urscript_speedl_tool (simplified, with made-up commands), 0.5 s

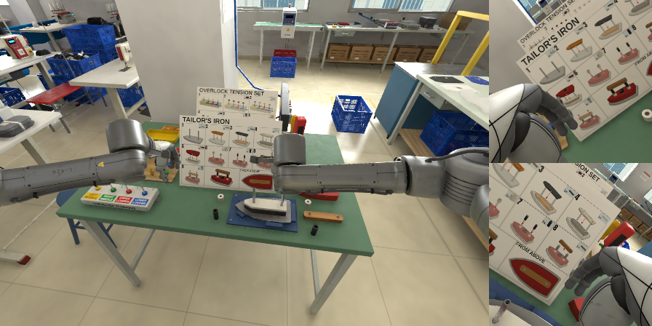R 108 519 529, 0 100 1, 14 -1 99, 65, tips 12 10 134, 26 91 135, 7 91 135, -11 43 71. L -246 487 528, 0 100 0, -14 0 -99, 52, tips 13 -17 134, 26 -85 135, 7 -85 135, -11 -43 71. Base. Head 8 40. Camera 689, 0 65 76, 100 0 0

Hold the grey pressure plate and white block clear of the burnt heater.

right: speedl(in_tool([0.044, -0.030, 0.005, 0.00, 0.00, 0.00]), a=5)
right: rq_move(96)
right: set_thumb([0.000, 0.000, 0.000])
right: set_index([0.000, 0.000, 0.000])
right: set_middle([0.000, 0.000, 0.000])
right: set_ring([0.000, 0.000, 0.000])
left: speedl(in_tool([0.000, 0.000, 0.000, 0.00, 0.00, 0.00]), a=5)
left: rq_move(126)
left: set_thumb([0.000, 0.000, 0.000])
left: set_index([0.000, 0.000, 0.000])
left: set_middle([0.000, 0.000, 0.000])
left: set_ring([0.000, 0.000, 0.000])
set_base([0.000, 0.000, 0.000])
set_head([0.00, 0.00])
